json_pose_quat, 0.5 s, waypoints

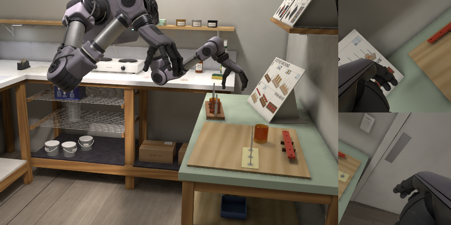R 483 -392 363, 0 0 -100, 100 0 0, 96, tips 15 -12 123, 26 105 124, 5 106 125, -16 106 122, -40 102 103. L 465 350 168, 0 0 -100, -96 -28 0, 75, tips 15 -2 124, 25 -92 125, 5 -92 126, -15 -92 122, -37 -91 108. Base. Camera 1055 -1419 571, -45 85 -28, 88 47 2
{"right": {"position": [0.483, -0.392, 0.363], "rotation": [0.001, 0.707, 0.707, 0.001], "gripper": 0.096, "thumb": [0.015, -0.012, 0.123], "index": [0.026, 0.105, 0.124], "middle": [0.005, 0.106, 0.125], "ring": [-0.016, 0.106, 0.122], "little": [-0.040, 0.102, 0.103]}, "left": {"position": [0.465, 0.350, 0.168], "rotation": [0.000, 0.802, -0.598, 0.001], "gripper": 0.075, "thumb": [0.015, -0.002, 0.124], "index": [0.025, -0.092, 0.125], "middle": [0.005, -0.092, 0.126], "ring": [-0.015, -0.092, 0.122], "little": [-0.037, -0.091, 0.108]}, "base": [0.000, 0.000, 0.000]}

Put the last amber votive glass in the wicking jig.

{"right": {"position": [0.483, -0.393, 0.363], "rotation": [0.000, 0.707, 0.707, -0.001]}, "left": {"position": [0.465, 0.350, 0.167], "rotation": [0.001, 0.799, -0.602, 0.001], "ring": [-0.015, -0.091, 0.122], "little": [-0.038, -0.091, 0.108]}, "base": [0.108, -0.065, -0.239]}
